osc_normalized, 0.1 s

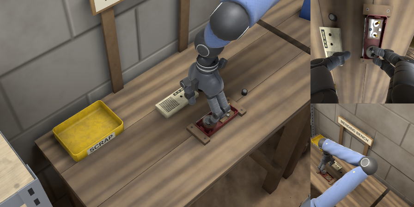R 551 68 911, 1 0 -100, -100 -4 -1, 62, tips 0 -43 170, 15 42 172, -15 42 172. Base. Camera 43 625 1820, 52 -39 -76, -63 -78 -3

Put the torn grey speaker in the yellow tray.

[-0.056, -0.010, -0.008, 0.000, 0.000, 0.000, 0.17, 0.000, 0.000, 0.000, 0.000, 0.000, 0.000, 0.000, 0.000, 0.000, 0.000, 0.000, 0.000]
